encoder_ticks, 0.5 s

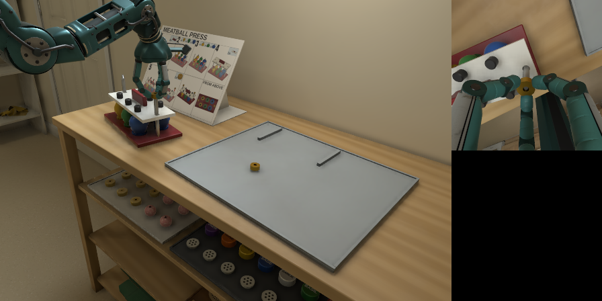R joints -56 31 81 19 -77 152, 343 451 153, -1 0 -100, -8 -100 1, 19, tips 0 -19 152, 15 8 152, -16 9 152. Torso joints 822. Base. Camera 688 -437 468, -13 87 -47, 99 17 3
1413,2398,2967,2266,1176,3781,19,0,-19,152,15,8,152,-16,9,152,822,0,0,2048

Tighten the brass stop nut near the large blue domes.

1441,2444,2883,2424,1075,3485,25,0,-21,152,17,9,152,-19,11,152,822,0,0,2048
